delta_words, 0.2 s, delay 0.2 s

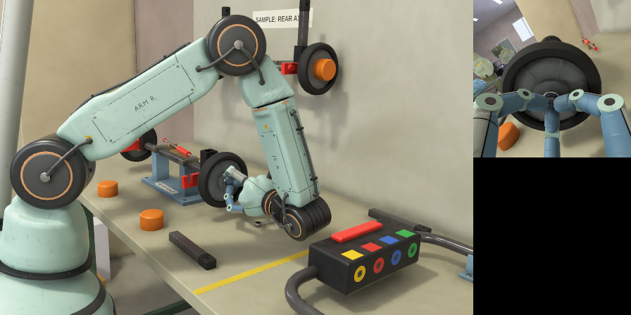R -7 324 989, -59 0 80, 43 84 31, 7, tips 0 -14 133, 9 6 133, -9 5 133. Base. Camera 422, 1 25 97, 100 -2 0

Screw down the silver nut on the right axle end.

R left 1 up 1 tipnear 33 tipleft 44 close 7t500508495i489494492m510494492 B500500500
